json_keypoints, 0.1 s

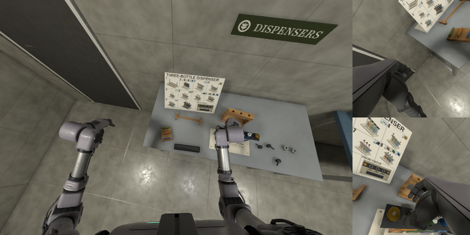R 433 -337 163, 0 0 -100, 84 -55 0, 45, tips 15 16 124, 23 76 125, 5 76 125, -11 40 66, -27 38 60. L 396 404 241, -22 22 -95, -92 26 28, 96, tips 15 12 123, 26 -105 124, 5 -106 125, -16 -106 122, -40 -102 103. Base. Camera 217 -2 917, 36 -1 -93, -3 -100 0
{"right": {"points": [432.7, -336.5, 283.1, 405.9, -318.8, 163.0, 460.0, -354.5, 163.2], "thumb": [14.9, 16.3, 124.4], "index": [23.1, 76.1, 125.4], "middle": [5.0, 76.2, 125.1], "ring": [-11.3, 40.0, 65.6], "little": [-27.1, 37.9, 59.8]}, "left": {"points": [422.1, 377.4, 354.5, 342.0, 419.4, 256.6, 449.3, 389.1, 224.5], "thumb": [15.0, 12.0, 123.1], "index": [25.9, -105.4, 124.4], "middle": [5.0, -106.2, 125.3], "ring": [-16.1, -106.4, 121.7], "little": [-39.7, -102.0, 103.2]}, "base": [0.0, 0.0, 0.000]}

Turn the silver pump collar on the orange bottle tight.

{"right": {"points": [404.0, -331.7, 281.1, 377.7, -314.4, 161.1, 430.4, -349.3, 161.1], "thumb": [14.9, 17.3, 124.4], "index": [23.1, 76.9, 125.4], "middle": [5.0, 75.6, 125.6], "ring": [-11.4, 40.0, 65.7], "little": [-27.1, 37.8, 59.8]}, "left": {"points": [420.3, 377.2, 353.9, 340.0, 419.1, 256.2, 447.2, 388.8, 223.9]}}
